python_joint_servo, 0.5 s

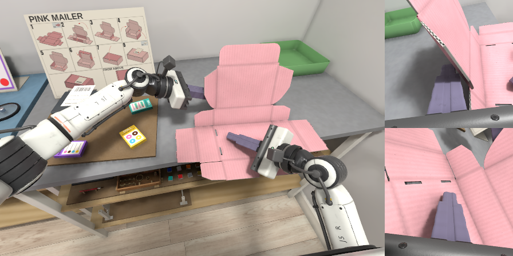R joints -14 12 8 130 -136 59 -70, 473 -191 819, 78 44 -45, 63 -52 58, 0. L joints 66 10 -69 59 -65 42 -65, 599 -157 894, 15 -91 -38, -99 -14 -7, 0. Torso joints 292. Base. Head -9 49. Camera 146 -11 1259, 65 -10 -75, -15 -99 0
right.servo_j([-0.247, 0.203, 0.143, 2.265, -2.372, 1.035, -1.220])
right.gripper.move(0.000)
left.servo_j([1.153, 0.174, -1.211, 1.034, -1.130, 0.733, -1.131])
left.gripper.move(0.000)
torso.move(0.292)
base.move(0.000, 0.000, 0.000)
head.move(-0.149, 0.850)

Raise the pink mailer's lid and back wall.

right.servo_j([-0.239, 0.206, 0.132, 2.240, -2.393, 1.064, -1.210])
left.servo_j([1.145, 0.373, -1.364, 1.510, -1.300, 0.514, -0.787])
torso.move(0.291)
